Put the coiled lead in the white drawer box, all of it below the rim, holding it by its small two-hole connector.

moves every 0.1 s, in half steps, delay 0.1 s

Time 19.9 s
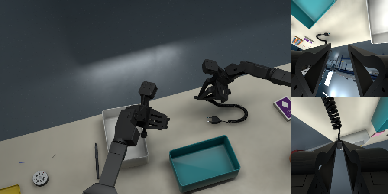C557 R537859475430570487505487401011 L503841443539583540412520544036

R472418474511454547500 L533462560543550479500
R477438481508464537500 L532456562543548479500
R482452489506474527500 L532454562543546479500
L533454560541546480500
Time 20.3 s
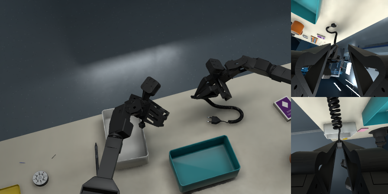C557 R533850470422554470534497406011 L508839451559569542432514572036

L533456558539544480500
L536464551534534483500
R495472507 L541474544526526486500
L551488541519516489500
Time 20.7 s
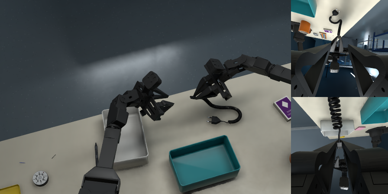C557 R532848468421551465540499408011 L514837460576554537454503589036

L560496535
L563498527
L558494520508504497500
L538486512
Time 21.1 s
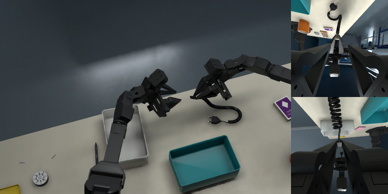C557 R532848468421551465540499408011 L520840465579551535459500591036

hold
hold
hold
L511476508508500499490
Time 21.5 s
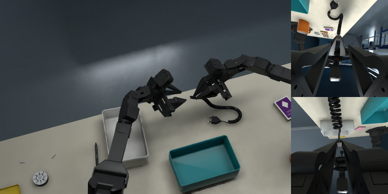C557 R532848468421551465540499408011 L525842466579550534460500592036

L520484511
L530490512508502499500
L538494510508502499500
L540492510510502498500
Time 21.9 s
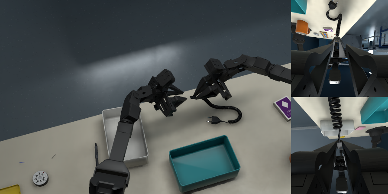C557 R532848468421551465540499408011 L527844468579551535460499592026

L536490511
L532486511
L526482510
L520476509
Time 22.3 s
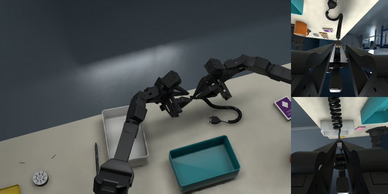C557 R532848468421551465540499408011 L531847469579550535461497592026

hold
hold
L507470503
L507470503506500497474
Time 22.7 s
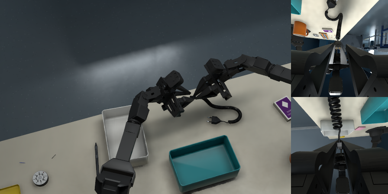C557 R532848468421551465540499408011 L533848469579550535461497592026

hold
hold
hold
hold
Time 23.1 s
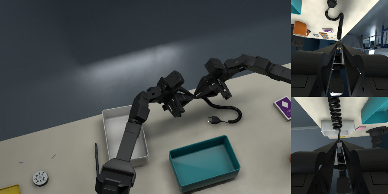C557 R533848469421551465540500408011 L533848469579550535461497592011

hold
hold
R494474501501500508519
hold
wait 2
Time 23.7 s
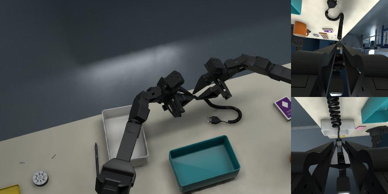C557 R532848469421550465540500408024 L533848469579550535461497592011

R496478503503500504500
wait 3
R503472506
R518466511
R542456522 L502460502506498497500
R572444534 L502446502506494497500
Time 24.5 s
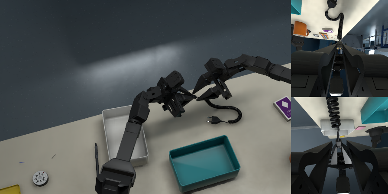C557 R533848469421550465540500409030 L533848469579550535461497592011

R597430538 L506414497509488495500
R612426531 L512368488515478490500
R618432520 L521318477519470481500
R619438508 L529284465524460472500
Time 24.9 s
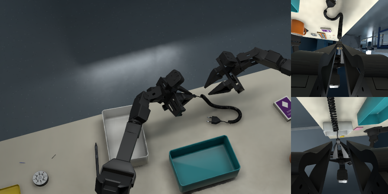C557 R543845473421550464540498408030 L533847470577551537458498591011

R619442500 L534274454525454466500
R621446498 L534274446527452462500
R609450498 L529274441527454462500
R589456499 L522274442531458465500
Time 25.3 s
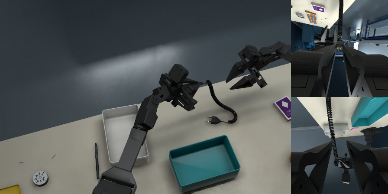C557 R564839475421550465540499408030 L538819466571536561435499576011

R560464497 L510272448534462471500
R534470495 L502272457539468476500
R516474496 L497270464538476484500
L489268469535482493500
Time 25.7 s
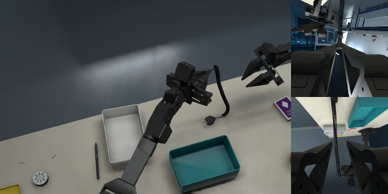C557 R575836475420549465540499408030 L542794459559519578420505560011

L481278470531488493500
L478310477533490489500
L475340480534494483500
L466348473539496478500
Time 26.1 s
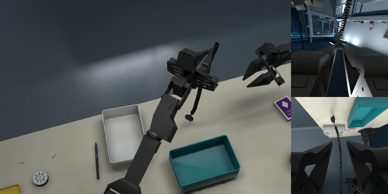C557 R576836475421549465540499408030 L541766457554506584416500554011

L452358465535496478500
L435374461526494484500
L416392450511492492500
L397404433500490500500
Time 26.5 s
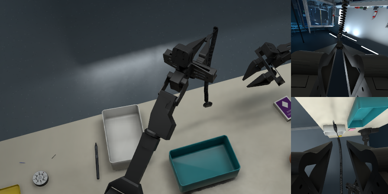C557 R576836475421549465540499408030 L538749455552489585414499552011

L380418419491488505500
L370438417481484509500
L362454418477482512500
L354462417475480510500
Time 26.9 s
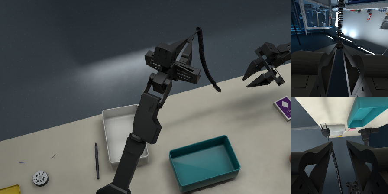C557 R576836475421549465540499408030 L523742448547497588412499547011

L347466414475478510500
L345468410477476508500
L353472411479476505500
L366476415483476505500
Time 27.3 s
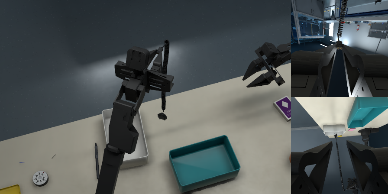C557 R576836475421549465540499408030 L504741440538514592408499538011

L379480423486478502500
L392482431490478502500
L406482438492480499500
L419482444494482499500
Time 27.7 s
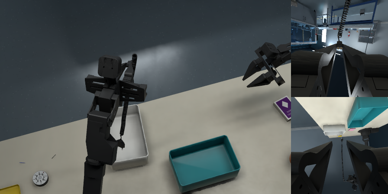C557 R576836475421549465540499408030 L482741429524527593403500525011

L432480450496486499500
L445480456498488498500
L460478462500492500500
L473474468504494499500
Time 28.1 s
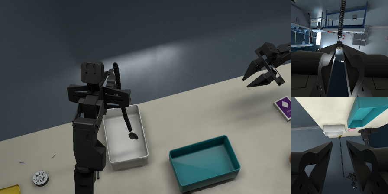C557 R576836475421549465540499408030 L472741424516533593401500517011

L482472472
hold
hold
hold
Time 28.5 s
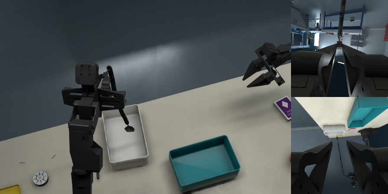C557 R576836475421549465540499408030 L468742422513535593401501514011

hold
hold
hold
hold
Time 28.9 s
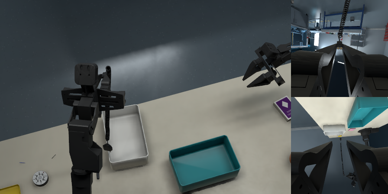C557 R576836475421549465540499408030 L468742422513535593401501514011

hold
L495474479
hold
hold
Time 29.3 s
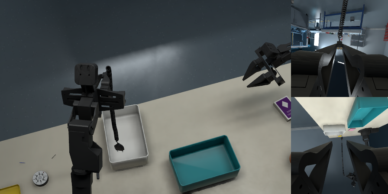C557 R576836475421549465540499408030 L468742422513535593401501514011

L495474481
hold
hold
hold
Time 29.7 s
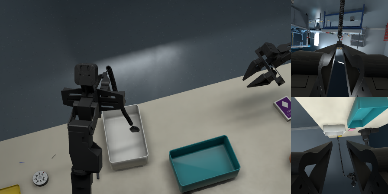C557 R576836475421549465540499408030 L468742422513535593401501514011

hold
hold
hold
hold
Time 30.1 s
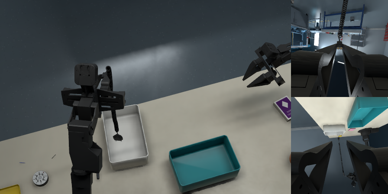C557 R576836475421549465540499408030 L468742422513535593401501514011

hold
hold
hold
hold
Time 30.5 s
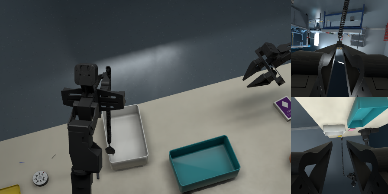C557 R576836475421549465540499408030 L468742422513535593401501514011

hold
hold
hold
hold
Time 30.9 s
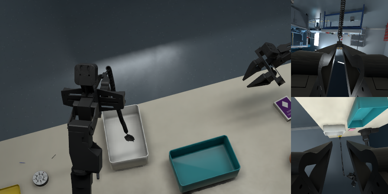C557 R576836475421549465540499408030 L468742422513535593401501514011

hold
hold
hold
hold
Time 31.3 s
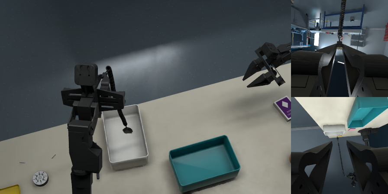C557 R576836475421549465540499408030 L468742422513535593401501514011

hold
hold
hold
hold
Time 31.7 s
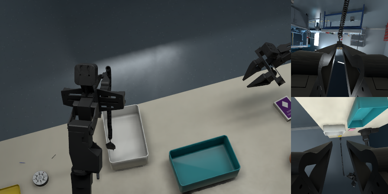C557 R576836475421549465540499408030 L468742422513535593401501514011

hold
hold
hold
hold
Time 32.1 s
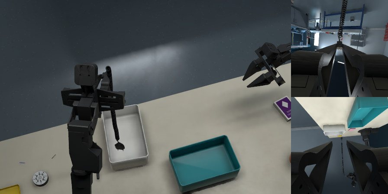C557 R576836475421549465540499408030 L468742422513535593401501514011

hold
hold
hold
hold
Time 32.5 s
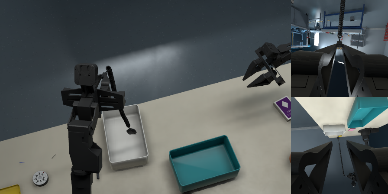C557 R576836475421549465540499408030 L467742422513535593401501514011

hold
hold
hold
hold
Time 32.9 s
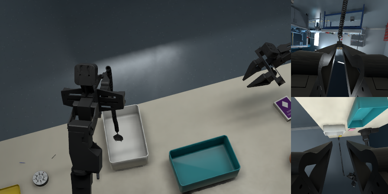C557 R576836475421549465540499408030 L467741422513535593401501514011

hold
hold
hold
hold
